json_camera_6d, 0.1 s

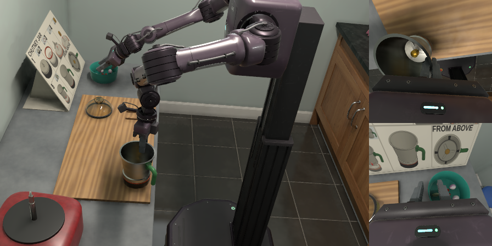R -380 -259 2026, -77 39 50, 10 -70 71, 34. L -148 90 1583, -14 86 49, 27 -44 86, 4. Base. Camera 1148, 10 -79 -60
{"right": {"position": [-0.380, -0.259, 2.026], "rotation": [-0.624, -0.598, -0.502, 0.100, -0.698, 0.709], "gripper": 0.034}, "left": {"position": [-0.148, 0.090, 1.583], "rotation": [-0.954, -0.247, 0.169, 0.266, -0.441, 0.857], "gripper": 0.004}, "base": [0.000, 0.000, 0.000]}

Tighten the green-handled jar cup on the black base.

{"right": {"position": [-0.381, -0.259, 2.025], "rotation": [-0.625, -0.598, -0.502, 0.100, -0.699, 0.708], "gripper": 0.034}, "left": {"position": [-0.131, 0.102, 1.580], "rotation": [-0.788, -0.427, 0.444, 0.593, -0.330, 0.735], "gripper": 0.000}, "base": [0.000, 0.000, 0.000]}
